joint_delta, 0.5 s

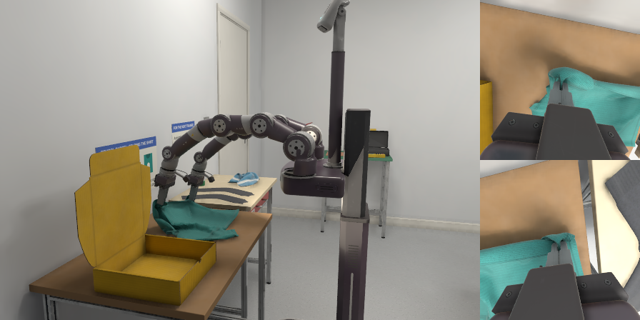R joints -3 71 16 42 -1 37 4, 660 -156 73, 25 0 -97, 0 -100 0, 5. L joints -4 62 17 45 -3 41 5, 665 158 138, 25 1 -97, -1 -100 -2, 4. Torso joints 764. Base. Camera -119 1541 580, 29 -94 -16, -96 -29 0

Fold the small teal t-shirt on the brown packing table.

R497486506511498497505502 L467472522521350487576496 B500500500
